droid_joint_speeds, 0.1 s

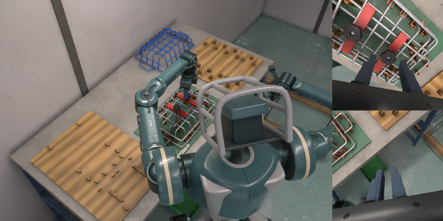R joints 81 78 -79 124 -106 68 -146, 457 -299 184, 48 13 -87, 25 -97 0, 14. L joints 93 4 -94 53 -85 89 -66, 574 19 157, 0 0 -100, 91 -41 0, 44. Torso joints 383. Base. Camera -456 284 1290, 64 -10 -77, -19 -98 -3

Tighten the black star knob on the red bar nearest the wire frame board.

[-0.01, 0.01, 0.00, -0.01, 0.01, -0.01, -0.01, 0.88, 0.00, -0.04, 0.00, -0.05, 0.00, 0.00, 0.00, 0.60, 0.000, 0.000, 0.000, 0.00]
